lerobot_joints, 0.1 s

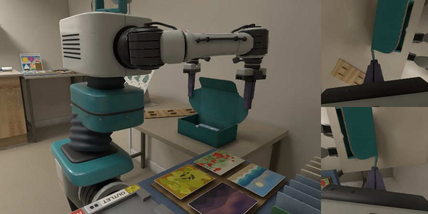R joints 94 24 -95 56 95 -90 -46, 608 -207 180, 0 0 -100, 98 -21 0, 2. L joints 93 16 -91 60 92 -91 -25, 584 117 179, 0 0 -100, -93 -36 0, 2. Torso joints 392. Base. Camera -276 -710 415, 60 76 -26, 79 -61 2
{"right_j1.pos": 94.4, "right_j2.pos": 23.6, "right_j3.pos": -94.5, "right_j4.pos": 55.6, "right_j5.pos": 94.6, "right_j6.pos": -89.9, "right_j7.pos": -45.8, "right_grip.pos": 1, "left_j1.pos": 92.6, "left_j2.pos": 16.4, "left_j3.pos": -90.5, "left_j4.pos": 60.2, "left_j5.pos": 91.8, "left_j6.pos": -91.4, "left_j7.pos": -24.9, "left_grip.pos": 1, "t1.pos": 391.5, "forward.pos": 0.0, "left.pos": 0.0, "turn_left.pos": 0.0}

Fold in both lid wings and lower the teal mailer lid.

{"right_j1.pos": 94.3, "right_j2.pos": 24.6, "right_j3.pos": -94.6, "right_j4.pos": 58.4, "right_j5.pos": 94.5, "right_j6.pos": -89.6, "right_j7.pos": -37.1, "right_grip.pos": 0, "left_j1.pos": 92.4, "left_j2.pos": 16.9, "left_j3.pos": -90.5, "left_j4.pos": 62.4, "left_j5.pos": 91.7, "left_j6.pos": -91.2, "left_j7.pos": -16.2, "left_grip.pos": 0, "t1.pos": 393.9, "forward.pos": 0.0, "left.pos": 0.0, "turn_left.pos": 0.0}
